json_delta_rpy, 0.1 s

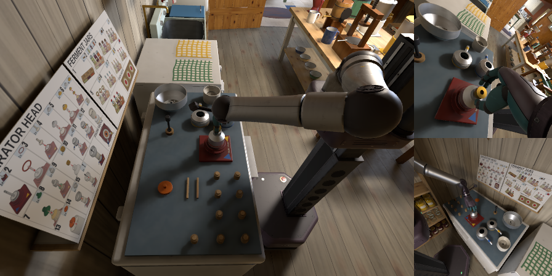R 486 -8 163, 3 0 -100, -19 -98 0, 37, tips 15 21 124, 24 72 125, 6 72 125, -10 40 66, -21 39 59. Base. Camera 562 585 801, -4 -64 -77, -100 1 4

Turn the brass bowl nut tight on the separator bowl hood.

{"arm": {"position": {"x": -0.4, "y": 0.1, "z": -0.3}, "rotation": {"roll": -0.2, "pitch": 0.2, "yaw": 11.4}}}
